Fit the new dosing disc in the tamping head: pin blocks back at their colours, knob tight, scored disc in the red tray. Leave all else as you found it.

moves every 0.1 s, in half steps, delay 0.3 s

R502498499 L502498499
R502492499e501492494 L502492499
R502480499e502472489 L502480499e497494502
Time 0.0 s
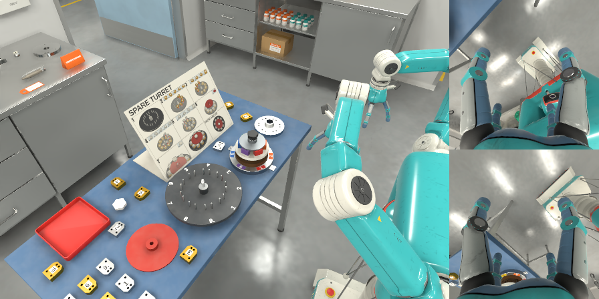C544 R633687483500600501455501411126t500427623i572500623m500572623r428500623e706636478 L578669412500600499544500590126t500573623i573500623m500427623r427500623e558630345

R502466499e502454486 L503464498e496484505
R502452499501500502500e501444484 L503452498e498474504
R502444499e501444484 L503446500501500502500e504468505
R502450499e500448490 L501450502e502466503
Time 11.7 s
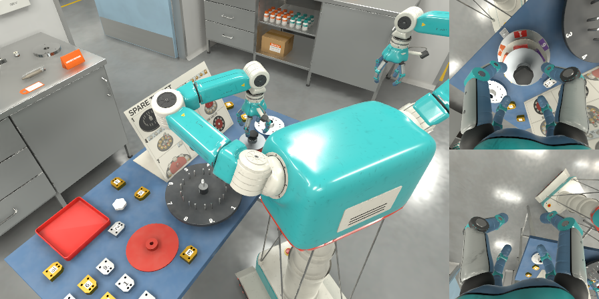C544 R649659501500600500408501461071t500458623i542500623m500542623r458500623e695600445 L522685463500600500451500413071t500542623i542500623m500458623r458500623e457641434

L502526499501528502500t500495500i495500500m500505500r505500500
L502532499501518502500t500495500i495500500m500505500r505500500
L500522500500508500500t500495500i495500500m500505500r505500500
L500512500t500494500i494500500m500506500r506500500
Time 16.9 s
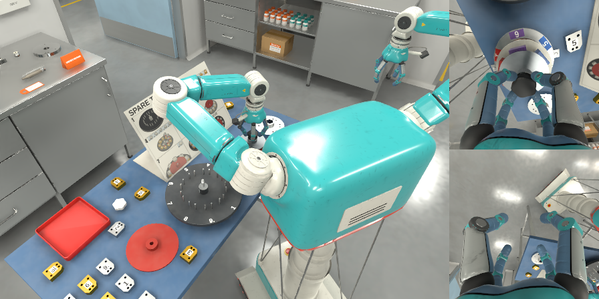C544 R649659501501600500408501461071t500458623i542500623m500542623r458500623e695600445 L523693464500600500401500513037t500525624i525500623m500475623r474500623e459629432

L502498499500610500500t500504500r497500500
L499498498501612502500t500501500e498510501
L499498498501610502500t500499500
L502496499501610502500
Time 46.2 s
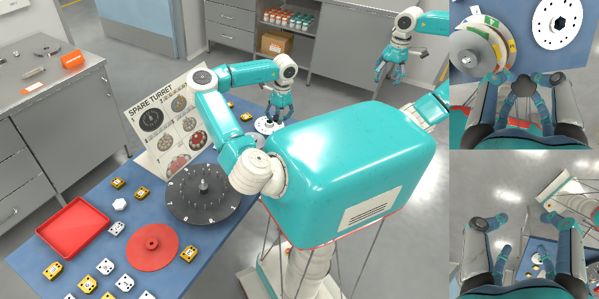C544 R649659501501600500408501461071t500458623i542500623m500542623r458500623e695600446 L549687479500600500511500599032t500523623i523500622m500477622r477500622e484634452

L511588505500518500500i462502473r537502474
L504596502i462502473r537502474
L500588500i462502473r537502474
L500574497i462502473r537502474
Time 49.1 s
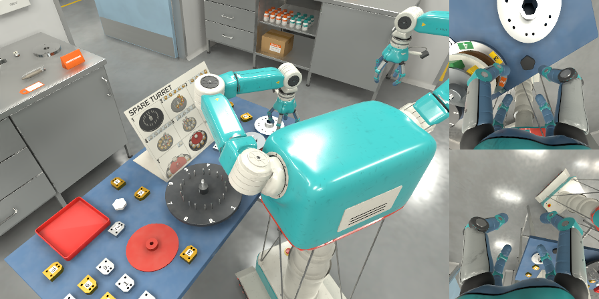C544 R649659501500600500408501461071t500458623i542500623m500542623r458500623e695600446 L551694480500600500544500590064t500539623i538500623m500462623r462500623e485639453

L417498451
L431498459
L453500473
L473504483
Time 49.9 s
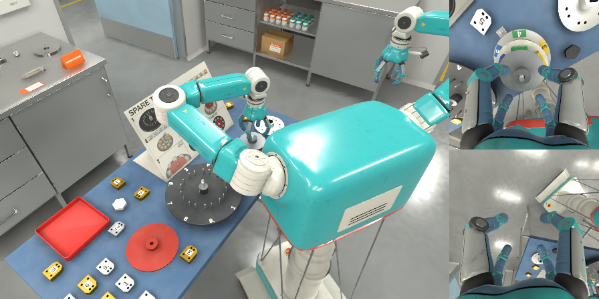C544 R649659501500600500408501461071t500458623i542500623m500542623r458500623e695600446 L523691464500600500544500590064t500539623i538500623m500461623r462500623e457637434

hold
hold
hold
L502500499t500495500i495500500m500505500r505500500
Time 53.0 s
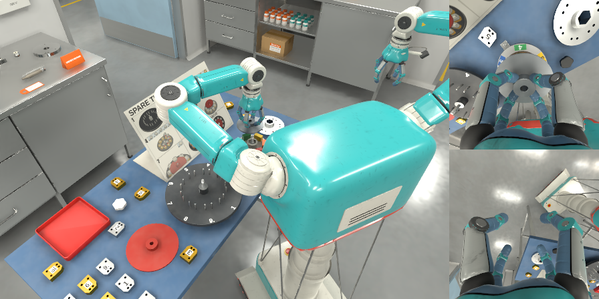C544 R649659501500600500408501461071t500458623i542500623m500542623r458500623e695600446 L519686478500600500542500591027t500521622i521500622m500480622r480500622e461636438

L486542559
L493564538503498500500
L496586518
L499600506
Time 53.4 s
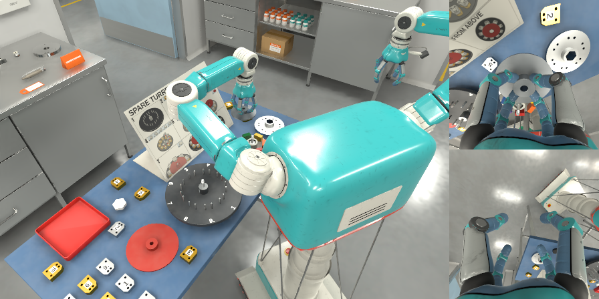C544 R649659501500600500408501461071t500458623i542500623m500542623r458500623e695600445 L515689496500600499541501591027t500521622i521500622m500480622r480500622e467639443

L502596499
L500582497500500500500
L500560497
L502536499
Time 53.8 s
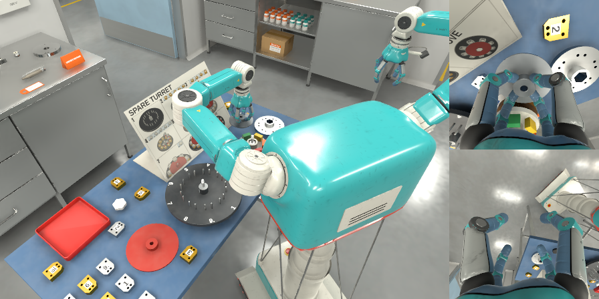C544 R649659501501600500408501461071t500458623i542500623m500542623r458500623e695600446 L514707501500600500540500592027t500521622i521500622m500480622r480500622e469649445

L500516500
L500506497
hold
hold
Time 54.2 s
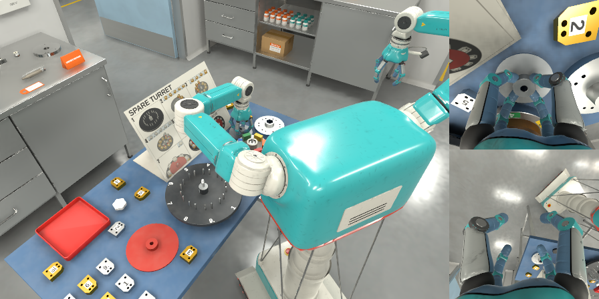C544 R649659501500600500408501461071t500458623i542500623m500542623r458500623e695600446 L514722501500600500540500592027t500521622i521500622m500480622r480500622e469657446

Rt500509500i492500500m500492500r508500500 Lt500486493i479500489m500521489r520500489
Rt500512500i488500500m500488500r512500500 Lt500499500i499500500m500501500r501500500
Rt500506500i494500500m500494500r506500500e519524516 Lt500501500i501500500m500499500r499500500
Rt500509498i486500497m500486497r514500497e538546532 L500498500t500502500i502500500m500498500r498500500
Rt500503500i496500500m500496500r504500500e541556539 Lt500503500i503500500m500497500r497500500
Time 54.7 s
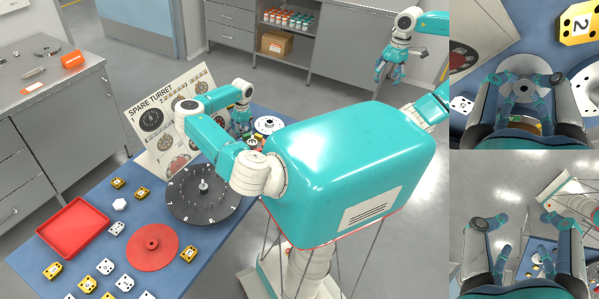C544 R649659501500600500408501461064t500462623i539500623m500539623r461500623e695600446 L514722501500600500540500592028t500521622i521500622m500480622r480500622e469657446

Rt500510497i487500496m500487496r513500496e535558541 Lt500508500i508500500m500490500r491500500
Rt500519493i476500489m500475489r524500489e529560543 L500498497t500518500i518500500m500480500r482500500
Rt500499501i502500501m500502501r498500501e522556541 Lt500516501i519500501m500477500r482500501
Re517550537 Li513500500m500479499
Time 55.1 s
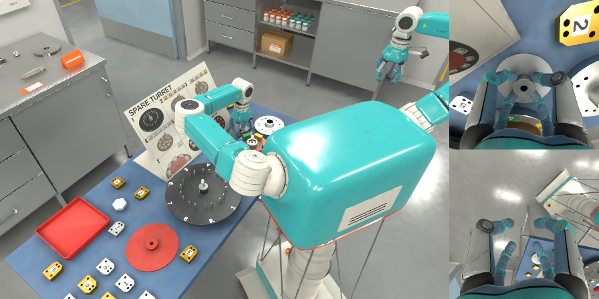C544 R649659501500600500408500461044t500471623i528500622m500528622r472500622e703611453 L514722501500600500540500592034t500525622i524500623m500477623r477500622e469657446

Rt500488504e510538530 Lm500485499
Lm500497500r496500500
Re503518515 Lm500504501r497500500
Lm500506501r497500500
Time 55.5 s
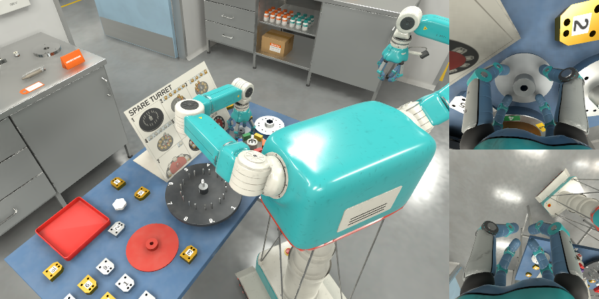C544 R649659501500600500408500461033t500476622i522500621m500522621r478500621e707620460 L514722501500600500540500592070t500541623i541500623m500457623r461500623e469657446

R499496498500498500500 Lm500505501
hold
Re500508507
Lm500502500r501500500
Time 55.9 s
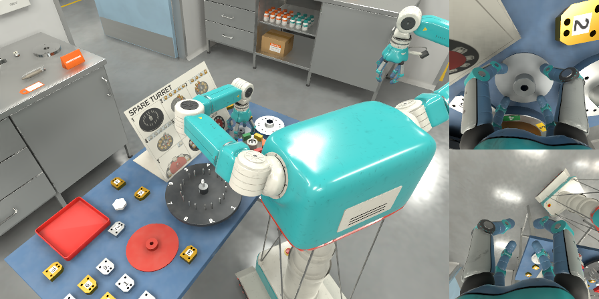C544 R649659501500600500408500461045t500470623i529500623m500529623r471500623e708624463 L514722501500600500540500592073t500542623i542500623m500456623r458500623e469657446

Lm500502500
hold
Lm500502500
Re502504506 Lm500502500
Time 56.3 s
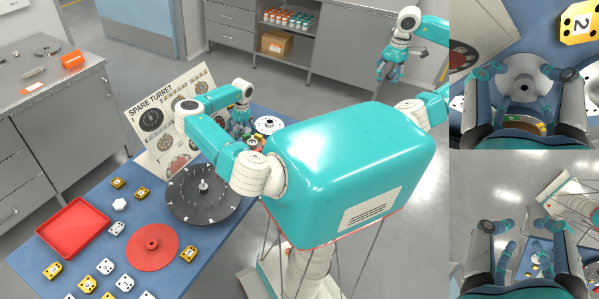C544 R649658501500600500408500460045t500470623i529500623m500529623r471500623e708625464 L514722501500600499540501592072t500542623i542500623m500457623r457500623e469657446

hold
Lm500502500
hold
hold
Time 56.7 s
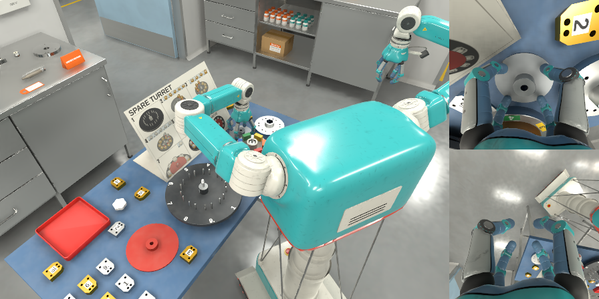C544 R649658501500600500408500461045t500470623i529500623m500529623r471500623e708625464 L514722501500600500540500592071t500542623i542500623m500458623r457500623e469657446

hold
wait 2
Re502504506
Lm500501500
hold
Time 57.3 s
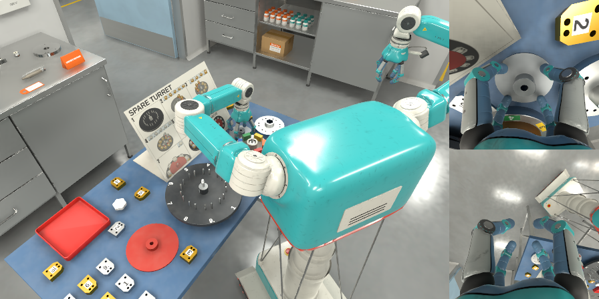C544 R649659501500600500408500461045t500470623i529500623m500529623r471500623e708625464 L514722501500600500540501592070t500542623i542500623m500458623r457500623e469657446

R498498497
R492500496500498500500
R476504490500496500500 L500496500
R448512483500490500500e479480525 L500490500
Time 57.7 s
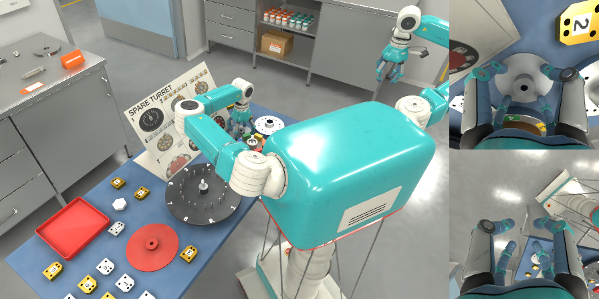C544 R649658501500600500408500461045t500470623i529500623m500529623r471500623e708626465 L514722501500600500540500592070t500542623i542500623m500458623r457500623e469657446

R423516477500486500500e467462536 L500474500m500499500
R396524467502480499500e446446552 L502450499m500499500
R378528458502478499500e426436564 L500428497
R386524462500480500500e419438559 L497406500
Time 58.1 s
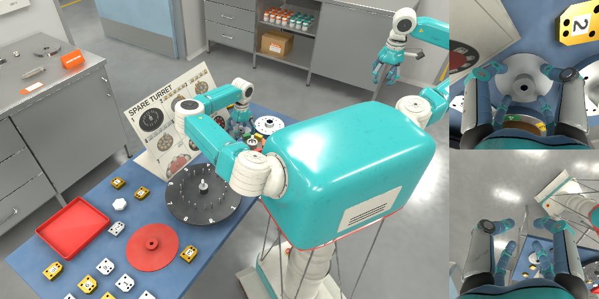C544 R643660500500600500410500457045t500470623i529500623m500529623r471500623e705624469 L514721501500600500540500592070t500542623i542500623m500459623r458500623e469656446

R398524465498482501500 L500396497
R401524466498482501500 L503396498
R396524467498480501500 L495410494
R395522468501480502500 L489428485
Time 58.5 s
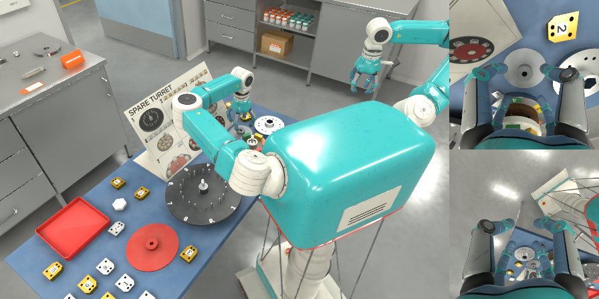C544 R621665493501600501416501445045t500470623i529500623m500529623r471500623e692613480 L514707501500600500540500592070t500542623i542500623m500458623r458500623e469649445

R398522468501482502500e386474537 L480452473
R398522468498482501500e381480530 L464470454
R398522468498482501500e382490522 L450488438
R395522468501480502500 L440494425e433492432
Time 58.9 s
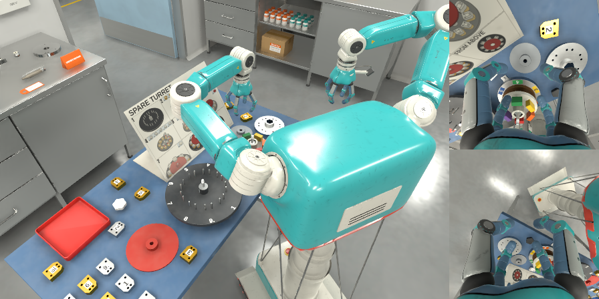C544 R599671487501600501425501434045t500470623i529500623m500529623r471500623e670605491 L513689500500600500540500592070t500542623i542500623m500458623r458500623e468639444

R398522468501480502500 L435498418e433490422
R400522469500482503500 L434496417
R398524468500482503500 L435498418
R398522468501480502500 L434498420
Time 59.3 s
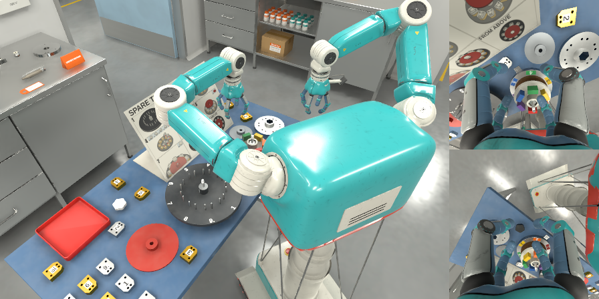C544 R573677479501600501437501422045t500470623i529500623m500529623r471500623e637602496 L501685486500600500540500592070t500542623i542500623m500458623r458500623e453636428

R398522468500480500500 L434498417
R398522468500482500500 L435496418
R402522470501482502500 L435496418
R408520473501484502500 L435498418
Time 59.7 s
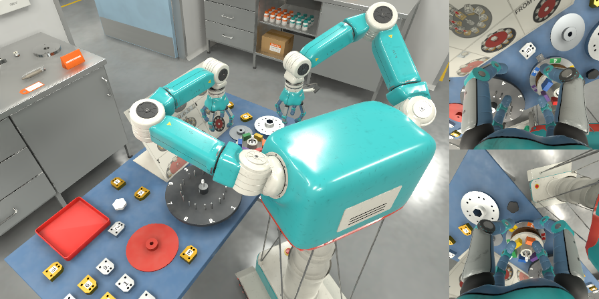C544 R553682473500600500447500415045t500470623i529500623m500529623r471500623e618605495 L488685470500600500540500592070t500542623i542500623m500458623r458500623e444636413

R422516475500486503500 L438498422
R444512481500490503500 L444496430
R467506489501494502500 L456496443
R484502495500496500500 L469498461
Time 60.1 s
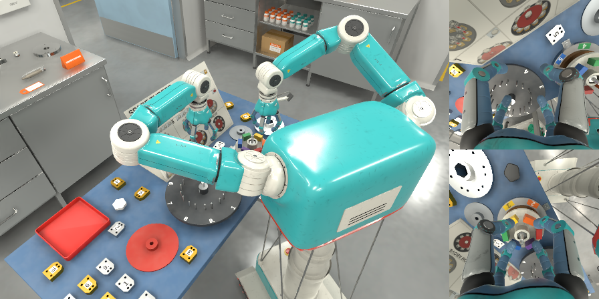C544 R529688466501600500460500408045t500470623i529500623m500529623r471500623e594615487 L472685450500600500540500592070t500542623i543500623m500458623r458500623e437634384

R492498496e494512502 L481498477
Re499510506 L491498487
R502498499 L495498494
hold
